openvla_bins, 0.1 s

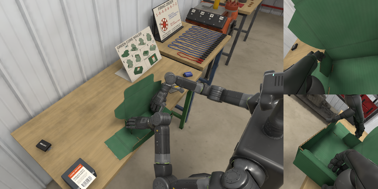R 116 98 1244, 0 69 72, -66 54 -52, 39, tips 15 21 124, 21 76 125, 4 74 126, -12 71 122, -28 71 109. L 4 192 1119, 0 57 82, 94 28 -20, 96, tips 13 37 105, 21 -130 107, 4 -130 109, -13 -131 104, -30 -124 84. Base. Camera 1796, 0 -71 -71

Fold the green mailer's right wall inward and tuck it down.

128 128 128 128 128 128 101 128 128 128 128 128 128 128 128 128 128 128 128 128 128 128 128 127 129 128 126 126 255 128 128 128 128 128 128 128 128 128 128 128 128 128 128 128 128 128 128
